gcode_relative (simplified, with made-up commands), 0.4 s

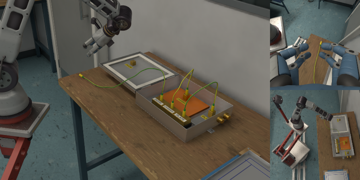R 569 -272 194, 22 67 -71, 95 -32 0, 30, tips 18 -23 130, 18 23 131, -18 20 146, -18 -20 147. Base. Camera -618 -659 758, 84 12 -54, 15 -99 2

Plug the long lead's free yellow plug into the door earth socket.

G91 G1 X30.4 Y40.7 Z-44.3 A11.4 B-4.0 C-11.4 S30.1
